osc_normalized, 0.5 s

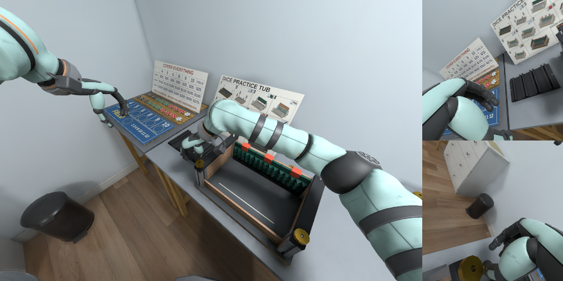R 463 154 150, 1 0 -100, -3 100 0, 6, tips 9 31 101, 12 64 106, 6 36 62. L 430 334 321, 0 -1 -100, -100 0 0, 40, tips 13 -13 105, 20 -65 106, 6 -66 106. Base. Camera 170 23 517, 72 16 -67, 20 -98 -3

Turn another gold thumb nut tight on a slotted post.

[-0.125, -0.014, 0.001, -0.002, -0.003, 0.059, 0.17, 0.029, -0.069, 0.001, 0.000, 0.000, 0.000, 0.000, 0.000, 0.000, 0.000, -0.009, 0.004, 0.000, 0.000, 0.000, -0.01, 0.000, 0.000, 0.000, 0.000, 0.000, 0.000, 0.000, 0.000, 0.000, 0.001, -0.001, -0.001]
